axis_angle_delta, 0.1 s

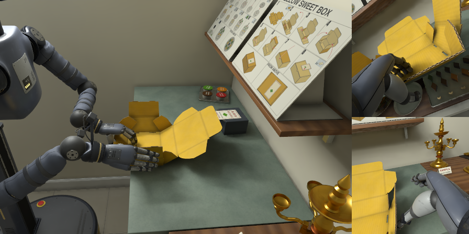R 526 -266 128, 55 53 -65, 81 -52 27, 96, tips 14 -11 123, 21 106 124, 4 106 125, -13 107 121, -28 104 102. L 462 -64 2, 44 -15 -88, -89 -1 -45, 53, tips 15 -13 125, 21 -80 125, 4 -82 125, -12 -79 121, -28 -83 110. Base. Camera 534 -965 717, 12 84 -53, 99 -12 4

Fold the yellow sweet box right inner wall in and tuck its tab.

right position: 1.9 2.8 0.0; rotation: 0.70 0.34 0.63 8.7; thumb: 0.3 0.1 0.1; middle: 0.0 0.0 0.0; ring: 0.0 0.0 0.0; little: 0.0 0.0 0.0
left position: 0.0 0.2 -0.2; rotation: 0.05 0.99 -0.15 13.7; gripper: 3.7; thumb: 0.0 0.0 0.0; index: 0.0 0.0 0.0; middle: 0.0 1.1 0.0; ring: 0.0 0.0 0.0
